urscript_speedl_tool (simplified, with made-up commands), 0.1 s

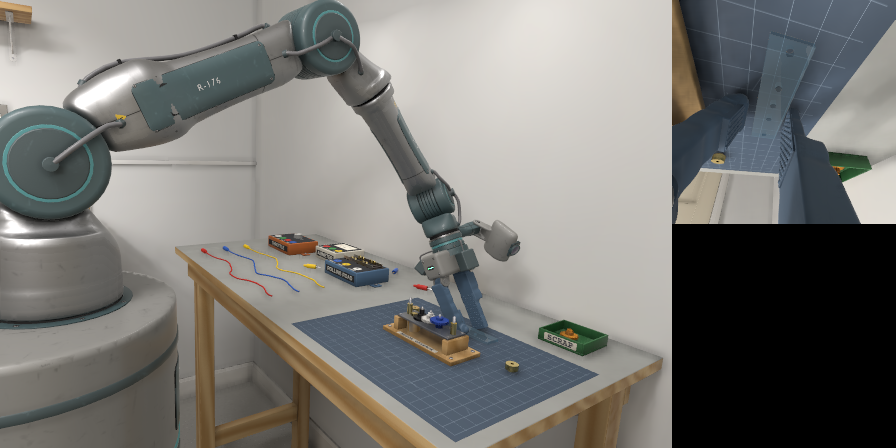R 279 325 826, 35 88 -31, 82 -14 55, 36. Base. Camera 344, 1 17 98, 100 -4 0

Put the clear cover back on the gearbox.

speedl(in_tool([0.000, 0.000, 0.000, 0.00, 0.00, 0.00]), a=5)
rq_move(254)
set_base([0.000, 0.000, 0.00])
